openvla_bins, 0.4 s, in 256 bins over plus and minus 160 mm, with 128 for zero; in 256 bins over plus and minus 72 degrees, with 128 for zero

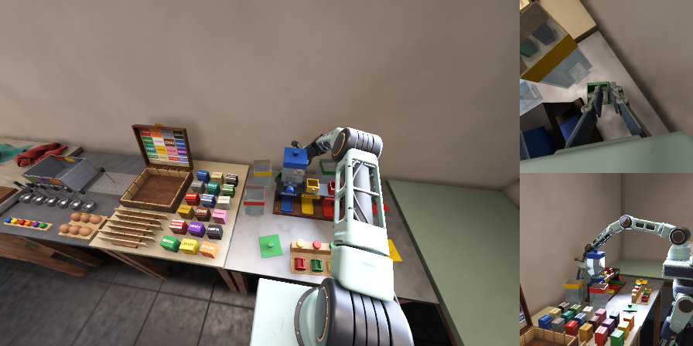R 147 -20 1009, -48 41 78, 44 -66 61, 18. Base. Camera 831, 0 -68 -74

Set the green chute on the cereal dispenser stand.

128 142 143 128 128 128 34 128 128 128
